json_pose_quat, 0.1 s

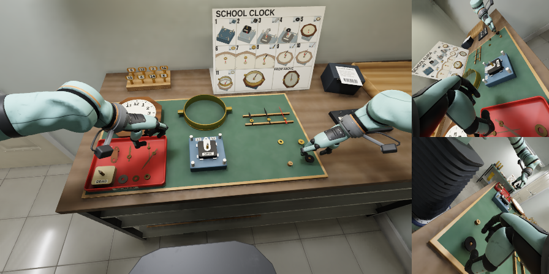R 397 -362 41, 0 1 -100, 0 100 1, 24, tips 14 14 91, 13 65 92, 5 37 63. L 437 109 109, 1 -1 -100, -51 86 -1, 18, tips 14 -18 90, 14 -61 91, 5 -37 62. Base. Head -5 46. Camera 147 -8 520, 58 -6 -81, -8 -100 1
{"right": {"position": [0.397, -0.362, 0.041], "rotation": [0.001, 0.002, -1.000, -0.004], "gripper": 0.024, "thumb": [0.014, 0.014, 0.091], "index": [0.013, 0.065, 0.092], "middle": [0.005, 0.037, 0.063]}, "left": {"position": [0.437, 0.109, 0.109], "rotation": [0.002, -0.263, 0.965, -0.004], "gripper": 0.018, "thumb": [0.014, -0.018, 0.090], "index": [0.014, -0.061, 0.091], "middle": [0.005, -0.037, 0.062]}, "base": [0.000, 0.000, 0.000], "head": [-0.086, 0.801]}

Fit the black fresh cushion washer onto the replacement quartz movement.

{"right": {"position": [0.397, -0.361, 0.029], "rotation": [-0.002, 0.006, -1.000, -0.004], "gripper": 0.025, "thumb": [0.013, 0.013, 0.091], "index": [0.013, 0.065, 0.091], "middle": [0.005, 0.037, 0.062]}, "left": {"thumb": [0.013, -0.018, 0.091], "index": [0.013, -0.061, 0.092]}}
